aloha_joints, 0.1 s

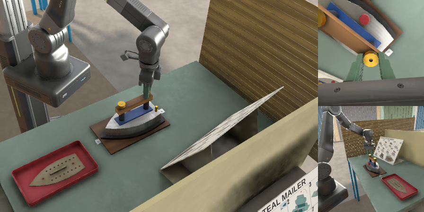R joints -3 33 84 0 63 164, 552 -35 148, 0 0 -100, -34 94 0, 27. Torso joints 460. Base. Camera 1009 -903 1036, -30 65 -70, 87 48 7
[-0.061, 0.570, 1.472, -0.001, 1.097, 2.855, 0.24, 0.460, 0.000, 0.000, 0.000]

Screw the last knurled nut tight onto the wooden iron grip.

[-0.061, 0.572, 1.474, -0.002, 1.094, 2.900, 0.00, 0.460, 0.000, 0.000, 0.000]
